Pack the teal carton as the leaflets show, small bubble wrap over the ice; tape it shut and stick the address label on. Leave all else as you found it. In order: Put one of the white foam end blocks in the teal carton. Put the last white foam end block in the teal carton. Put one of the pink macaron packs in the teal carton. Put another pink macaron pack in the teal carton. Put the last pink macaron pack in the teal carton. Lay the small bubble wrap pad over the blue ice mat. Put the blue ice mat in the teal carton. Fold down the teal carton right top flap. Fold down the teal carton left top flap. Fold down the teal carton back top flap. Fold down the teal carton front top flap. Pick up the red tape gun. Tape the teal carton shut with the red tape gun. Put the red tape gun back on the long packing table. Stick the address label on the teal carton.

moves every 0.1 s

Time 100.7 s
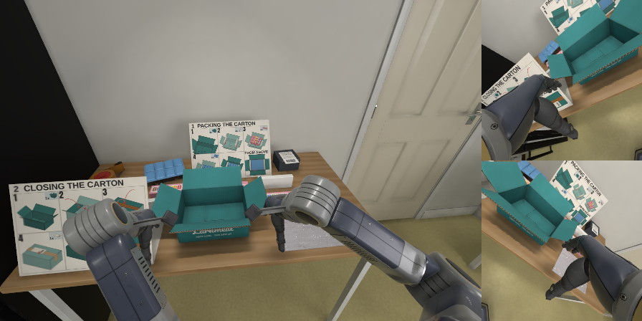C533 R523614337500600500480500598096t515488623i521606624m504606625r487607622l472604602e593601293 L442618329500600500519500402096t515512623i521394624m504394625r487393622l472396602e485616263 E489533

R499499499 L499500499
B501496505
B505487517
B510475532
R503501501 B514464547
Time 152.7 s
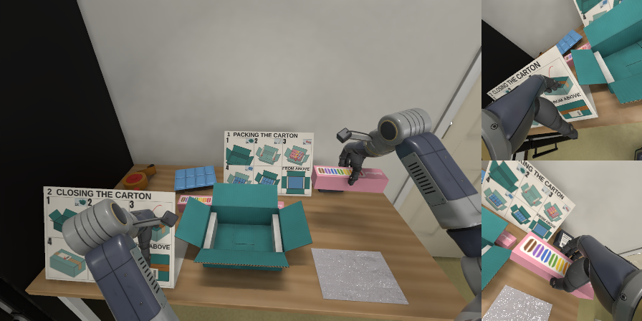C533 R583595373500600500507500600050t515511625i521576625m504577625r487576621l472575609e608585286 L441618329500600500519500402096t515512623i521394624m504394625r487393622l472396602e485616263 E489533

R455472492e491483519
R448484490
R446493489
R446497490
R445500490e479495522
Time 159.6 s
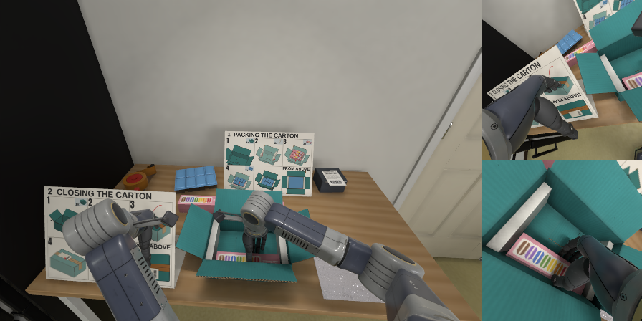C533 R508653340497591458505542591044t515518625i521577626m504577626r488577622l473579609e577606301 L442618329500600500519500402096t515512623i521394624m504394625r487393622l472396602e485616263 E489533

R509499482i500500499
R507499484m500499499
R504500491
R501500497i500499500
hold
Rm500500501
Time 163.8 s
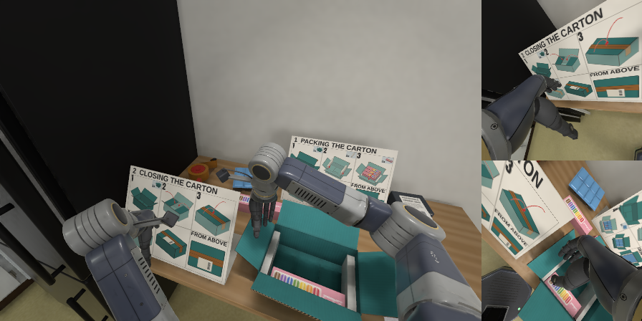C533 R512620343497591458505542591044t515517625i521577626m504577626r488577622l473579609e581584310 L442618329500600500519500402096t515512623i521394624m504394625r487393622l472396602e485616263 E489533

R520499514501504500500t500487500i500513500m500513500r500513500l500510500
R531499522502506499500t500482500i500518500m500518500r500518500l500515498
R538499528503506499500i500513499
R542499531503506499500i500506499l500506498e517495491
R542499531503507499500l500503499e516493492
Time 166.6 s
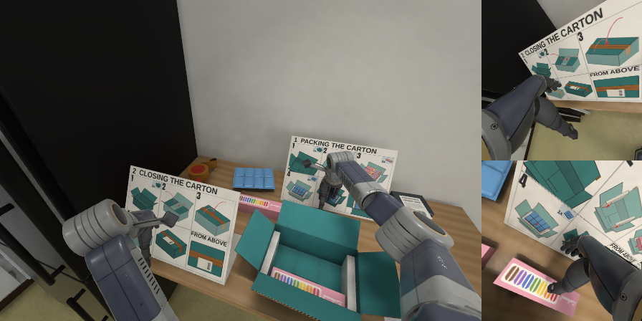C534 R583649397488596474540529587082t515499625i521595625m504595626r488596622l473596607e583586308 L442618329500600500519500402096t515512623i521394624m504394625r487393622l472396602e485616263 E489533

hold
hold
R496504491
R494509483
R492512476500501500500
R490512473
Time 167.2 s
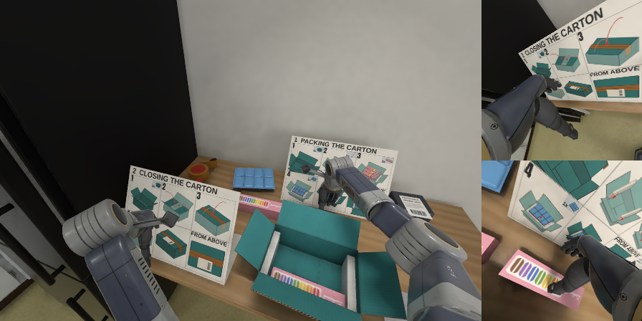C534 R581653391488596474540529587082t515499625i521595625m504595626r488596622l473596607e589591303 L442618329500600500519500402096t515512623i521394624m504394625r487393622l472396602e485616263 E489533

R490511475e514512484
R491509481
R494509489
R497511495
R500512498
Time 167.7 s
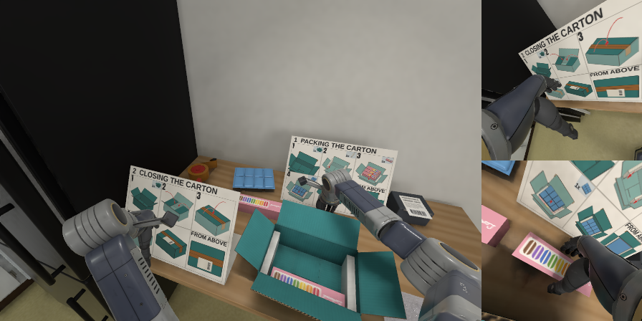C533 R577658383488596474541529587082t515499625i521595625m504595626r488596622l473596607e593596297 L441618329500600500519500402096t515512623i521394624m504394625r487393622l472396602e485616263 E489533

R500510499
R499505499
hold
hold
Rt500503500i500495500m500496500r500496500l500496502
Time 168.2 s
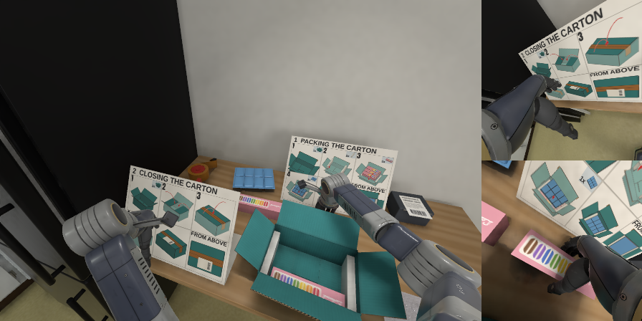C533 R577662383488596474541529587081t515499625i521595625m504595626r488596622l473596607e592597297 L442618329500600500519500402096t515512623i521394624m504394625r487393622l472396602e485616263 E489533

Rr500495500
Rt500503500i500495500m500496500r500495500l500496502
Rt500503500i500495500m500495500r500495500l500497501
Rt500503500i500495500m500495500r500495500l500496501
Rt500503500i500495500m500495500r500495500l500495500
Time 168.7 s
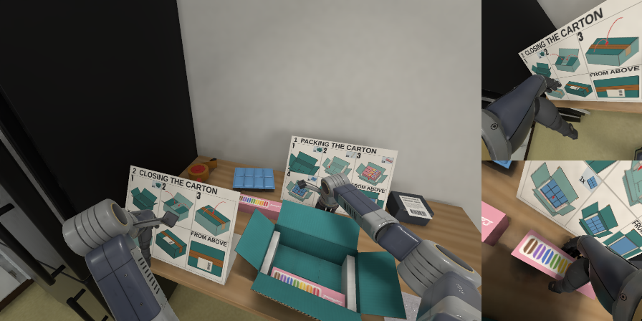C533 R577662383488596474541529587069t515503625i521587625m504588626r488588622l473588610e592597297 L442618329500600500519500402096t515512623i521394624m504394625r487393622l472396602e485616263 E489533

Rt500503500i500495500m500495500r500495500l499498500
Rt500503500i500495500m500495500r500495500l499501499
Rt500503500i500495500m500495500r500495500l499503498
R500499498t500503500i499500500m500495500r500495500l499503498
Rt500503500i500501500m500494500r500495500l499503498
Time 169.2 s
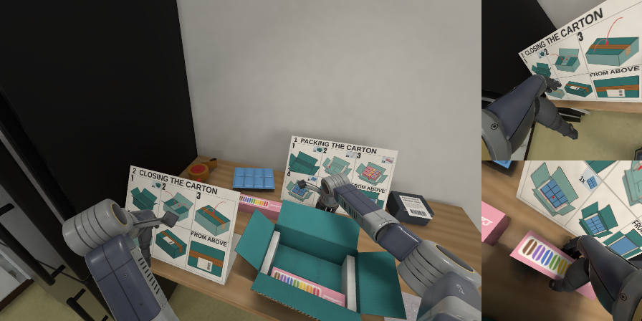C534 R577662383488596474541529587059t515507625i521581625m504581626r488579622l474582611e592597297 L441618329500600500519500402096t515512623i521394624m504394625r487393622l472396602e485616263 E489533

Rt500500499i500499500m500499500r500495500l499508498
Rt500508500i500494500m500498499r500499500
Rt500517499i500491499m500497498r500498500l499506498
Rt500521499i500490499m500495499
Rt500519498m500495499r500497499l500499500
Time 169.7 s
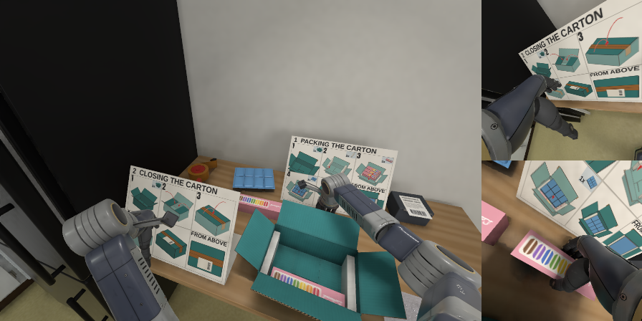C533 R577662383488596474541529587054t516510625i521579625m504580625r487579622l473589609e592597297 L442618329500600500519500402096t515512623i521394624m504394625r487393622l472396602e485616263 E489533

Rt500521498i500488499m500492499l500498501
hold
hold
R499488499l500501500
R499474499
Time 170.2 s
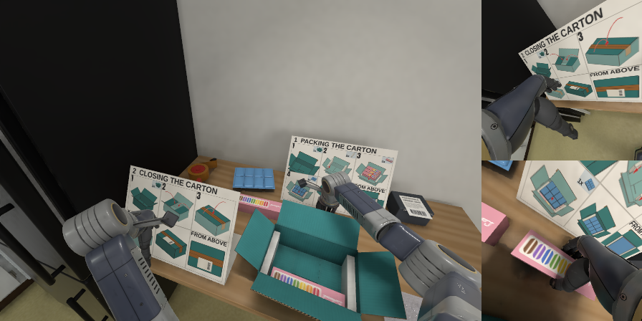C534 R577659383488596474541529587053t516511625i521579626m504579626r487578621l473588610e593597297 L442618329500600500519500402096t515512623i521394624m504394625r487393622l472396602e485616263 E489533

R500460499e508483504
R500451499e508478505
R502446501e506476506
R504446504501500500500e504475507
R506447505e502474508
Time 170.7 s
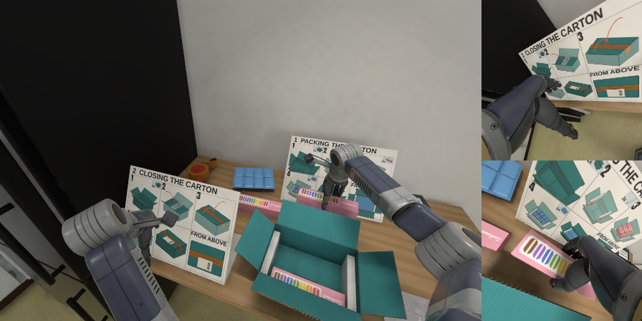C533 R578635384488596475541528587053t516511625i521579626m504579626r487578621l473588610e597586298 L441618329500600500519500402096t515512623i521394624m504394625r487393622l472396602e485616263 E489533

R507446506502500499500e501473508
R507446505502499499500e500473507
R505447502502499499500e500474505
R499450491504500498500e507479497
R492456478506500497500e514487489
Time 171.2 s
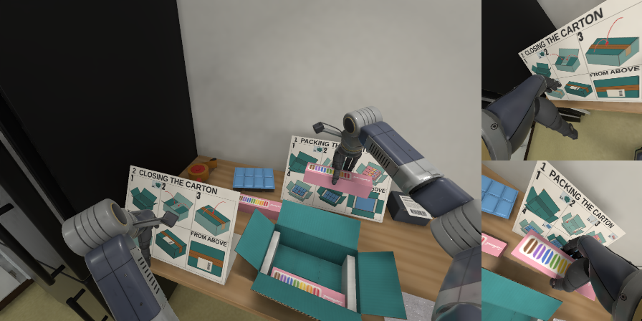C534 R581605384491598481541521589053t516511625i521579626m504579626r487578621l473588610e599572300 L441618329500600500519500402096t515512623i521394624m504394625r487393622l472396602e485616263 E489533

R485470464507499497500e520498480
R479484455507499497500e521505476
R475496452506500497500
R473505452505500498500
R472512453505499498500
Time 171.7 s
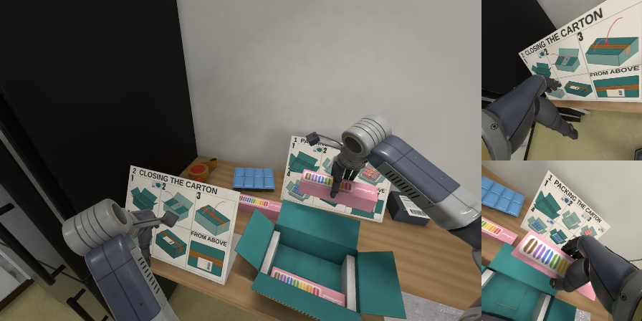C533 R571600364496600492541509591053t516511625i521579626m504579626r487578621l473588610e609575288 L441618329500600500519500402096t515512623i521394624m504394625r487393622l472396602e485616263 E489533

R473517455504499498500t499519498i499487498
R473522457503499498500e504516488
R473526460502500499500e500516492
R475528464502500499500e499519493
R477528468e497518495
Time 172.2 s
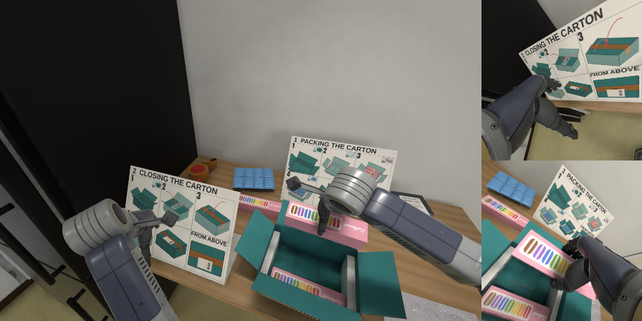C533 R556614341500600500540500592053t515511625i521579626m504579626r487578621l473588610e611585281 L441618329500600500519500402096t515512623i521394624m504394625r487393622l472396602e485616263 E489533

R483522475
R488514483500500500500
R493507491
hold
hold
hold
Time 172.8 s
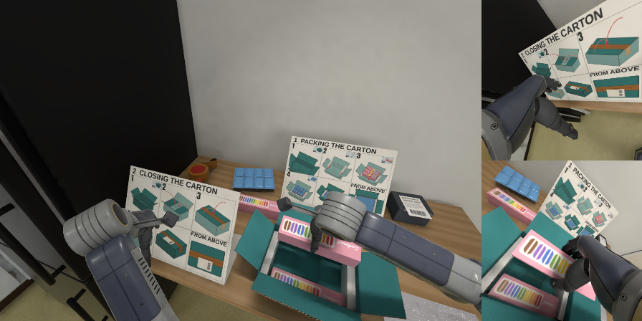C533 R551620335500600500540500591053t515511625i521579626m504579626r487578621l473588610e610590280 L442618329500600500519500402096t515512623i521394624m504394625r487393622l472396602e485616263 E489533

hold
hold
R500499499
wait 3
R499506499497500501500
R499515499494500503500
R499522500491499504500
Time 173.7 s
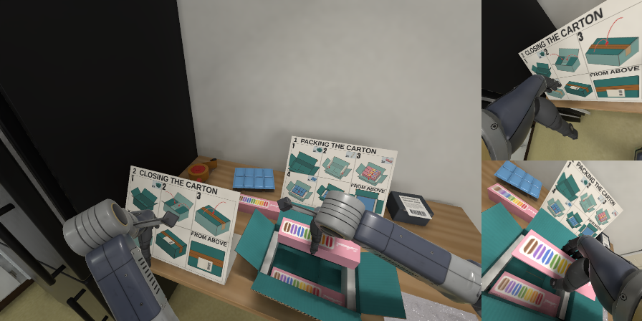C533 R551623335499600497540504591053t515511625i521579626m504579626r487578621l473588610e610592279 L442618329500600500519500402096t515512623i521394624m504394625r487393622l472396602e485616263 E489533

R499526500489499504500e498509497
R499530500490500504500e498510496
R500533501492500503500e497512495
R500533501e497513493
R500531501499500501500e497512492
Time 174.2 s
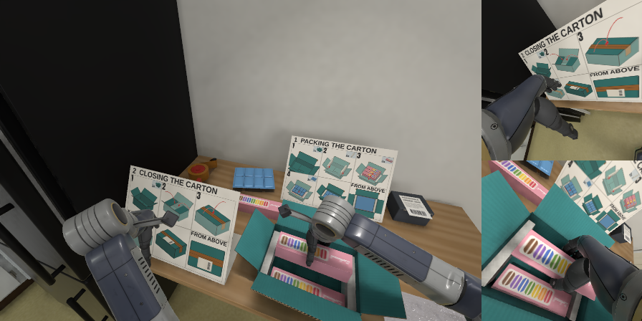C533 R551641335492597479538522590053t515511625i521579626m504579626r487578621l473588610e608598276 L442618329500600500519500402096t515512623i521394624m504394625r487393622l472396602e485616263 E489533

R500528501e497511492
R500527500e497510493
R500525500
R500523500
R500518499
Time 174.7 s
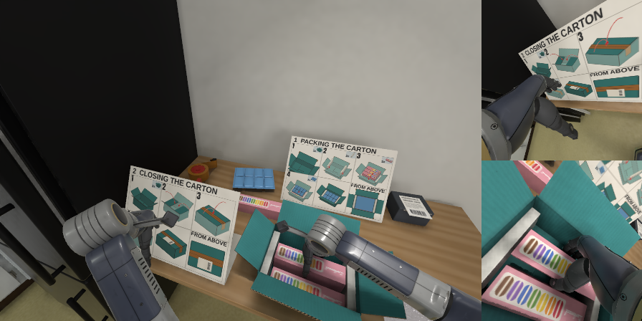C533 R551656336491597479538523589053t515511625i521579626m504579626r487578621l473588610e607604272 L441618329500600500519500402096t515512623i521394624m504394625r487393622l472396602e485616263 E489533

R500513499t500515499i500490499m500494499r500498500
R499507499t500505500i500497500m500498500r500499500
Rt500499500i500501500m500501500r500501500
Rt500498500i500502500m500502500r500502500l500502499
Rt500497500i500503500m500503500r500504500l500504499
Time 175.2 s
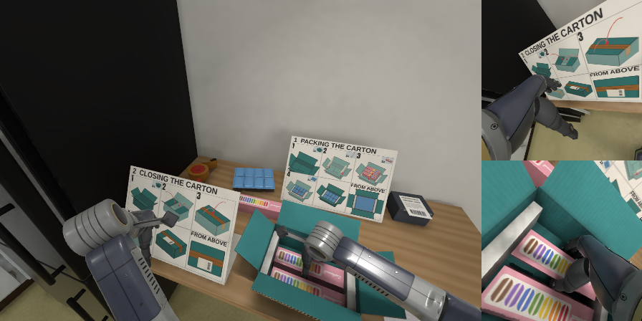C533 R551660336491597479538523589056t515509625i521581626m504581626r487579622l473588610e606605271 L442618329500600500519500402096t515512623i521394624m504394625r487393622l472396602e485616263 E489533

Rt500496500i500504500m500504500r500504500l500505498
Rt500496500i500506500m500506500r500507500l499506498
Rt500498500l499503499
R500499498501500499500t500498500i500503500r500505500
R500498498504500498500m500502499r500502500l500499501
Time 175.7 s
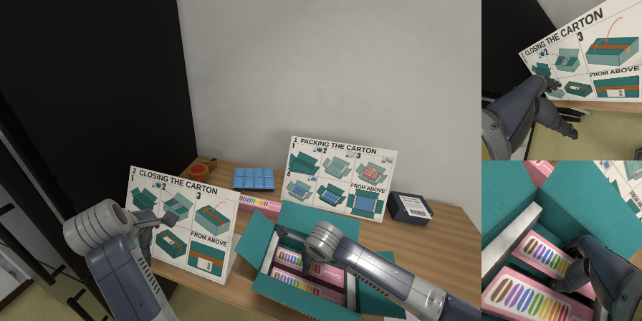C533 R552660336492598480539522590066t515507625i521587626m504587626r487588622l472592608e606605271 L442618329500600500519500402096t515512623i521394624m504394625r487393622l472396602e485616263 E489533

R499496497507500497500t500497499m500501499l500498501
R499494496511500495500
R499493495514500494500e503501492
R499492494516500493500t499497500e503501492
R499492495516500493500t499497500
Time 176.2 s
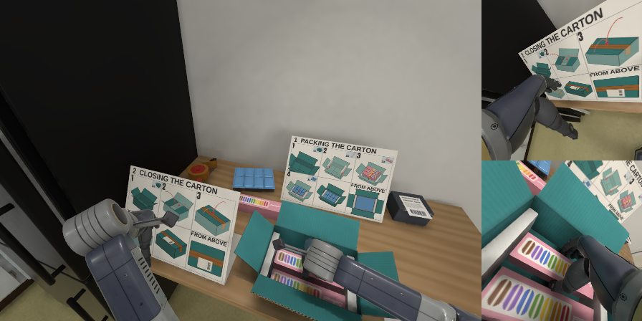C533 R552657336501600501540498592067t516506624i521588626m504588625r487589622l472590609e607606267 L442618329500600500519500402096t515512623i521394624m504394625r487393622l472396602e485616263 E489533

R499492495516500493500
R500492495516500493500
R499493495516500494500
R499494495514500494500t499500500i500499499m500496500r500496500l500496500
R500496497511500495500t499501500i500491499m500488500r500488500l500489500
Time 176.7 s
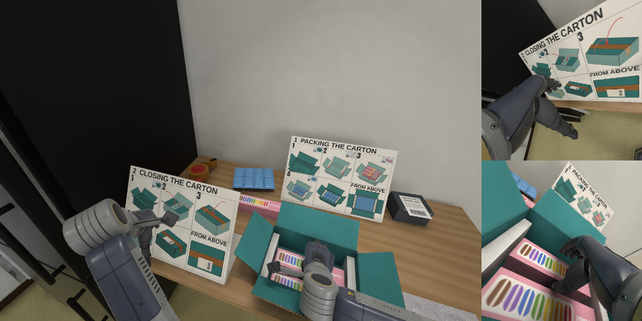C533 R552653335513595530538468587067t516505624i521587626m504588625r487588622l472589609e607608264 L442618329500600500519500402096t515512623i521394624m504394625r487393622l472396602e485616263 E489533

R501498500507500497500i500489500m500488500r500488500l500489500
R502499504i500487500m500489500r500489500l500491500
R502500506501500499500t500506500i500501500m500503500r500499500l500499500
R502500506t501514500i500501500m500504500l500502500
R503500506t501521498i500498499m500502499
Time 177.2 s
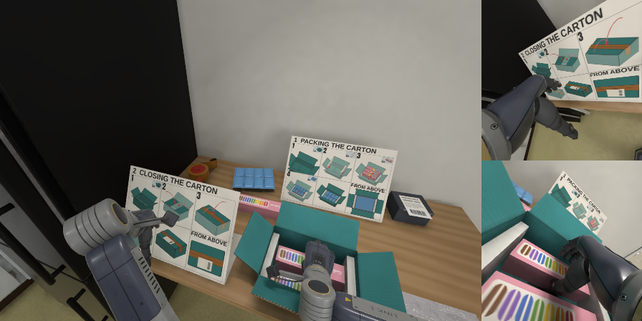C533 R553652337516592536537461584053t515510624i521578625m504579625r487576622l472578609e607608264 L442618329500600500519500402096t515512623i521394624m504394625r487393622l472396602e485616263 E489533

R503500506t501518498i500494499m500498499
R502500506t501518497i500489499m500491499r500498500l500498500
R502500506t501513498i500490499m500490500r500491500l500491500
R503500506t500511498i500491499m500491500r500490500l500490500
R503500506t499489502i500505501m500501501r500499500l500499500
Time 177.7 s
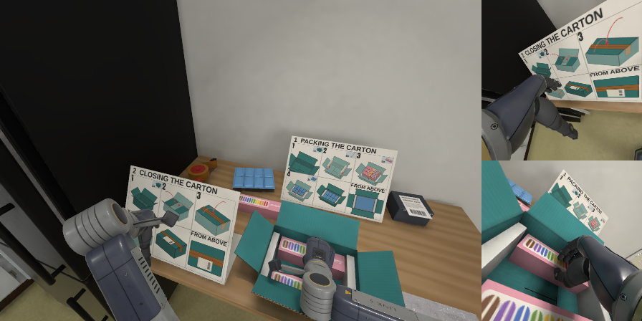C533 R555653341516592535537461584018t516533622i521564624m504569624r487570622l472572609e607607264 L442618329500600500519500402096t515512623i521394624m504394625r487393622l472396602e485616263 E489533

R502500506t498485503e501497504
R502501506t498483503e501497504
R502501505t500495501e500498503
Rt500501500
R500499500
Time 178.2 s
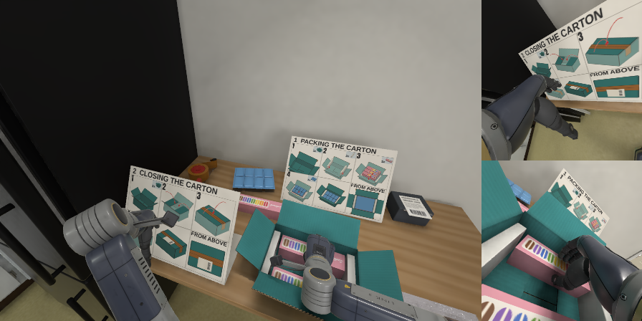C533 R557654344516592536537461584038t515519625i521572625m504571625r487573622l472575609e607606266 L442618329500600500519500402096t515512623i521394624m504394625r487393622l472396602e485616263 E489533

hold
Rm500502500
R499498498
R497491493t500501500
R494482487m500502501
R494469486m500500501
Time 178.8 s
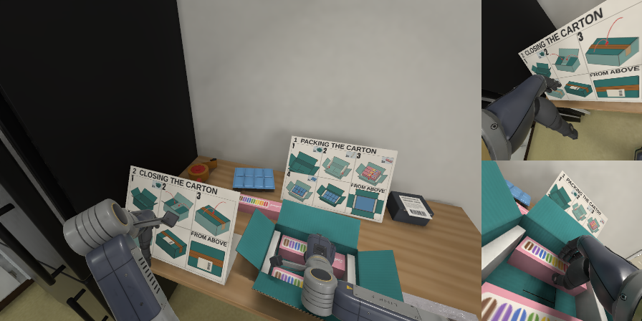C533 R555650342516592536537461584037t515521625i521572625m504573625r487573622l472575609e608606265 L442618329500600500519500402096t515512623i521394624m504394625r487393622l472396602e485616263 E489533

R495457489m500499500e503493506
R495450491e502492511
R493451495499500500500t500496500i500504501m500503500r500504500l500504500e498495516
R487464512496499501500t500488500i500513500m500512500r500512500l500512500e489498529
R480479531493498502500t500480500i500520500m500519500r501516500l500517498e481498541
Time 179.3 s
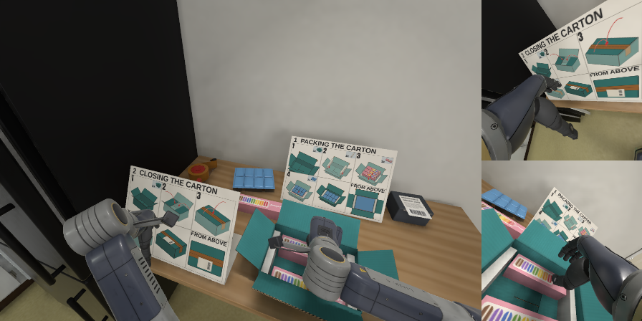C533 R552627341515593533537463585045t515517625i521577626m504577626r487578622l472580610e607603273 L441618329500600500519500402096t515512623i521394624m504394625r487393622l472396602e485616263 E489533

R476490543492498503500m500516500r500516500e476497544
R476495546493499503500e475493542
R476498547494499503500e475490538
R476498547495498503500e475488535
R477498546494498503500e473487533
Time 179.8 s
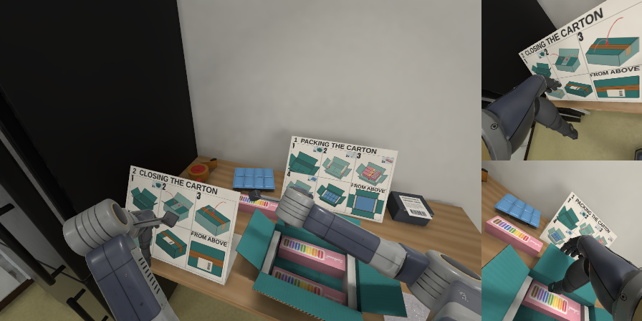C533 R539625365509598520535478591077t515500625i521593625m504593626r487594622l472593607e593599295 L442618329500600500519500402096t515512623i521394624m504394625r487393622l472396602e485616263 E489533

R477499547494499503500e471485531
R477501548495499503500e469484529
R477504547495498502500e466485526
R479510545495498502500e464488523
R480517543495499502500e462490519
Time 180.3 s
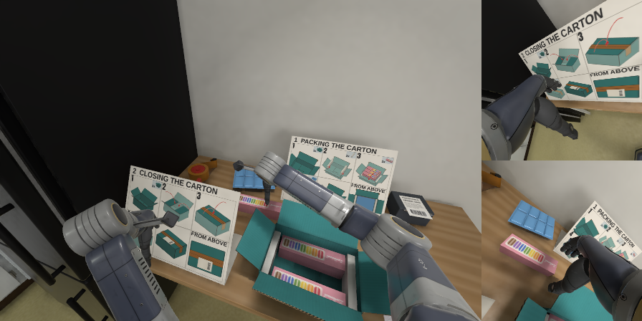C534 R528626387504600508533491594077t515500625i521593625m504593626r487594622l472593607e576591310 L442618329500600500519500402096t515512623i521394624m504394625r487393622l472396602e485616263 E489533

R483525538496499502500e462494515
R486528532497499502500
R492525522498500501500
R496518513
R499509506
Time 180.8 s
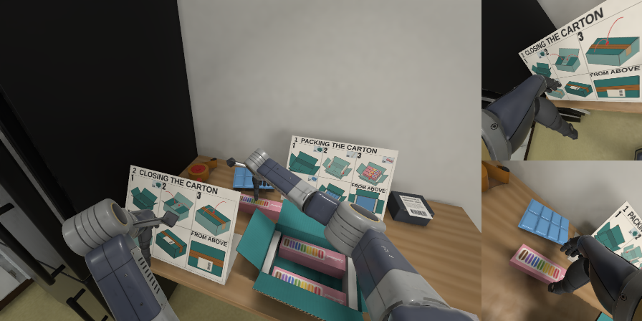C534 R519640404500600499532501595077t515500625i521593625m504593626r487594622l472593607e559589315 L442618329500600500519500402096t515512623i521394624m504394625r487393622l472396602e485616263 E489533

R501503501501500500500
hold
R501499499
hold
hold
R500510499
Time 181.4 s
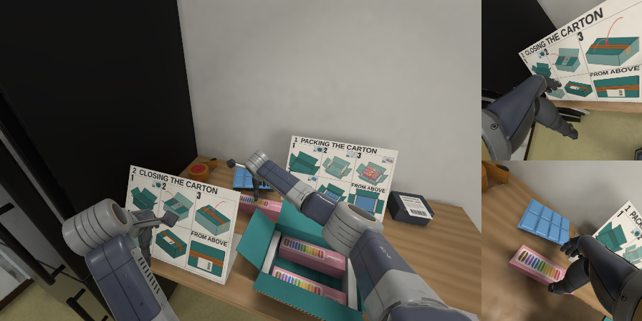C534 R520641405500600500532500595077t515500625i521593625m504593626r487594622l472593607e558589316 L442618329500600500519500402096t515512623i521394624m504394625r487393622l472396602e485616263 E489533

R500522499
R500529498
R500530499
R500526499
R500518499
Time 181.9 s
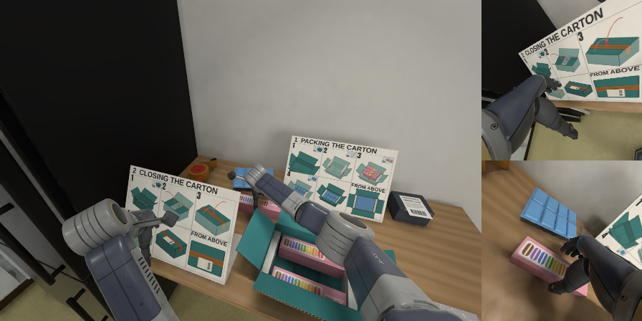C534 R520655405500600500532500595077t515500625i521593625m504593626r487594622l472593607e555594314 L442618329500600500519500402096t515512623i521394624m504394625r487393622l472396602e485616263 E489533

R500509498
hold
hold
R500499499t500503500i500496500m500496500r500497500l500493502
Ri500495500m500495500r500496500l500490502
